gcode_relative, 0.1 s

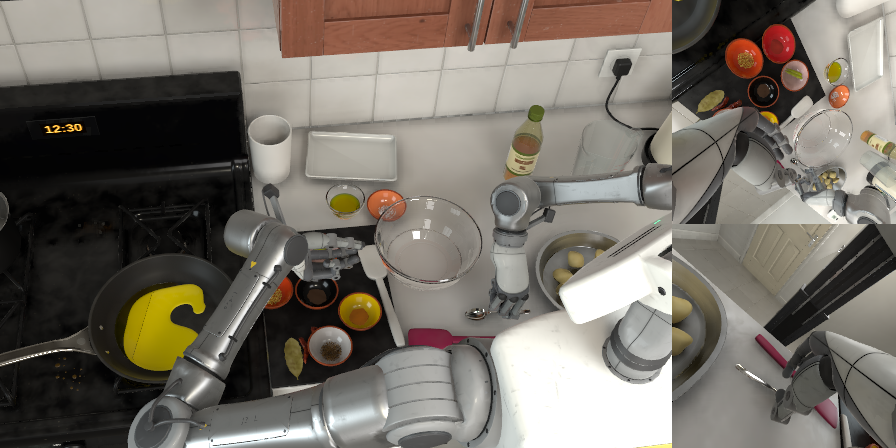R 471 -58 42, 6 13 -99, -100 2 -5, 9, tips 17 33 122, 18 69 124, 6 47 80, -10 44 72. L 507 244 223, 9 -98 -18, -15 -19 97, 21, tips 15 -32 134, 25 -69 135, 7 -70 135, -11 -44 71. Camera -351 432 1433, 60 -11 -79, -14 -99 3

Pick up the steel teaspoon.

T1 G91 G1 X0.4 Y-4.6 Z-1.8 A-2.0 B1.1 C-0.3 S9.6
T2 G91 G1 X0.0 Y0.0 Z0.0 A0.0 B0.0 C0.0 S21.2
